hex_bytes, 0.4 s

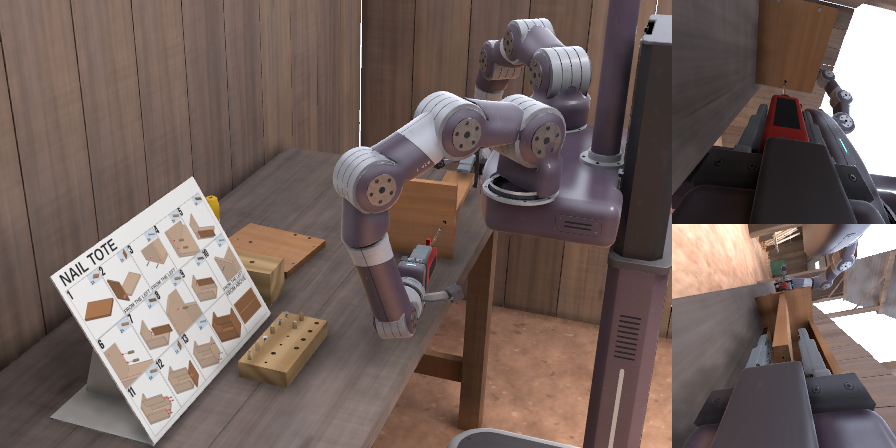R 297 818 2005, -30 0 -95, 0 -100 0, 40. L 166 818 1580, 29 2 96, 1 -100 1, 46. Base. Camera 1663, 0 42 91, 100 0 0

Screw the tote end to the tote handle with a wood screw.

7FF7FE7FF800800800FEB80C80480E8008008009DA800800800
